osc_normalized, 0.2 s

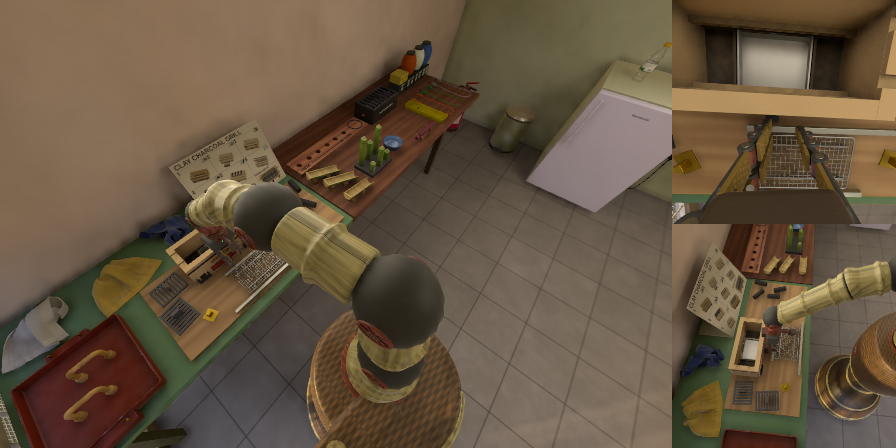R 632 120 79, 5 -3 -100, 24 -97 5, 35. Base. Camera 33 146 940, 43 -38 -82, -66 -76 0

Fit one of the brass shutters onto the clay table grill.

[-0.022, -0.134, 0.022, -0.075, 0.023, 0.193, 0.47, 0.000, 0.000, 0.000]
